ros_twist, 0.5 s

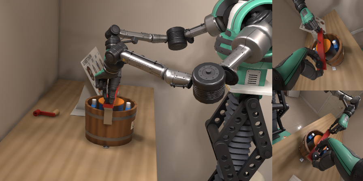R 504 -121 213, 1 -1 -100, -20 98 -1, 36, tips 15 21 124, 24 72 125, 6 73 125, -10 40 64, -21 39 57. L 504 125 212, 0 0 -100, -36 93 0, 34, tips 16 -23 124, 24 -73 126, 6 -71 125, -10 -41 58, -22 -40 53. Base. Camera 396 1422 645, 1 -96 -29, -100 -3 8

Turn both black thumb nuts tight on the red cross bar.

right_twist: {linear: {x: 0.000, y: 0.001, z: 0.000}, angular: {x: 0.00, y: 0.01, z: 0.56}}
right_gripper: {position: 0.036}
right_thumb: {thumb_x: 0.000, thumb_y: 0.000, thumb_z: 0.000}
right_index: {index_x: 0.000, index_y: 0.000, index_z: 0.000}
right_middle: {middle_x: 0.000, middle_y: 0.000, middle_z: 0.000}
right_ring: {ring_x: 0.000, ring_y: 0.000, ring_z: 0.004}
right_little: {little_x: 0.000, little_y: 0.002, little_z: 0.004}
left_twist: {linear: {x: 0.001, y: 0.000, z: 0.000}, angular: {x: 0.00, y: 0.00, z: 0.06}}
left_gripper: {position: 0.036}
left_thumb: {thumb_x: 0.000, thumb_y: 0.000, thumb_z: 0.000}
left_index: {index_x: 0.000, index_y: 0.000, index_z: 0.000}
left_middle: {middle_x: 0.000, middle_y: 0.000, middle_z: 0.000}
left_ring: {ring_x: 0.001, ring_y: 0.001, ring_z: 0.013}
left_little: {little_x: 0.000, little_y: 0.000, little_z: 0.004}
cmd_vel: {linear: {x: 0.000, y: 0.000}, angular: {z: 0.000}}
